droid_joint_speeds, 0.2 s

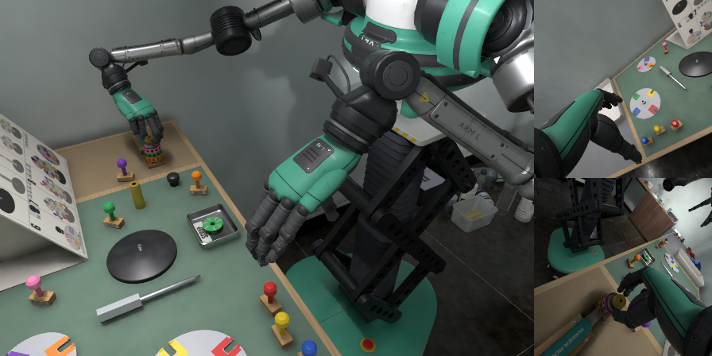R joints 59 31 -27 33 70 -109 -124, 512 -359 82, 1 2 -100, -42 91 2, 31, tips 15 23 125, 24 69 125, 6 70 125, -10 40 66, -22 39 59. L joints 23 56 -5 128 50 -92 33, 448 289 268, 0 0 -100, -100 0 0, 96, tips 15 12 123, 21 -106 124, 4 -106 125, -12 -107 122, -28 -104 102. Torso joints 317. Base. Camera 647 613 640, -35 -71 -60, -89 46 -2

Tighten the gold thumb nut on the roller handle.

[0.01, -0.01, -0.01, -0.02, -0.01, 0.00, 0.00, 0.67, 0.000, 0.000, 0.000, 0.000, 0.000, 0.000, 0.000, 0.000, 0.000, 0.000, 0.000, 0.000, 0.000, 0.000, 0.000, -0.01, 0.00, 0.01, -0.02, 0.01, 0.02, -0.02, 0.00, 0.000, 0.000, 0.000, 0.000, 0.000, 0.000, 0.000, 0.000, 0.000, 0.000, 0.000, 0.000, 0.000, 0.000, 0.000, 0.000, 0.000, 0.000, 0.00]
